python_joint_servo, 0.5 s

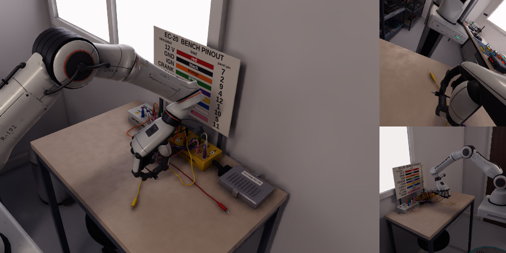R joints 4 48 78 -136 -106 51, 580 -16 53, 2 -4 -100, -91 40 -3, 0, tips 24 54 154, 31 77 156, 9 64 88, -14 61 79, -32 60 72. Torso joints 582. Base. Camera 57 -570 778, 65 51 -57, 65 -76 6
arm.servo_j([0.062, 0.845, 1.355, -2.374, -1.856, 0.892])
arm.gripper.move(0.000)
arm.move_thumb(0.024, 0.054, 0.154)
arm.move_index(0.031, 0.077, 0.156)
arm.move_middle(0.009, 0.064, 0.088)
arm.move_ring(-0.014, 0.061, 0.079)
arm.move_little(-0.032, 0.060, 0.072)
torso.move(0.582)
base.move(0.000, 0.000, 0.000)

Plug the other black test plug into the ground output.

arm.servo_j([0.247, 0.705, 1.567, -1.983, -1.694, 0.588])
arm.move_thumb(0.029, 0.078, 0.140)
arm.move_index(0.030, 0.056, 0.142)
arm.move_ring(-0.015, 0.061, 0.078)
arm.move_little(-0.031, 0.059, 0.073)
